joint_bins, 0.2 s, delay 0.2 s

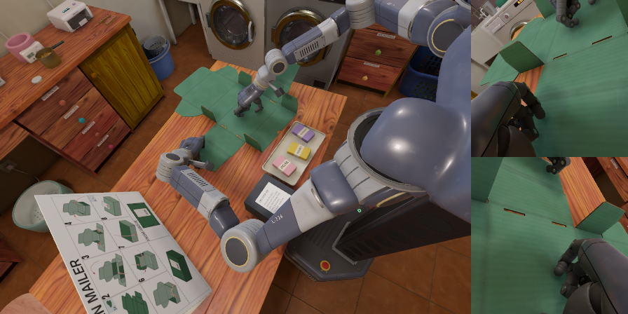R joints 24 72 -108 72 84 -31 -10, 534 -2 819, 0 0 -100, 52 86 0, 30, tips 15 16 107, 16 78 107, 6 44 74, -10 40 66, -22 39 60. L joints 57 51 -73 61 93 -62 -72, 553 263 822, 9 -14 -99, -51 84 -17, 31, tips 15 -15 107, 16 -79 108, 6 -43 74, -10 -40 66, -21 -39 60. Torso joints 601. Base. Camera 121 453 1550, 39 -31 -87, -75 -65 -10

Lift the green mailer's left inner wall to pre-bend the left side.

128 128 128 128 128 128 128 80 129 128 129 128 128 128 128 128 128 128 128 128 128 128 128 127 125 137 119 140 122 115 82 128 128 128 128 128 128 128 128 128 128 128 128 128 128 128 128 128 128 128
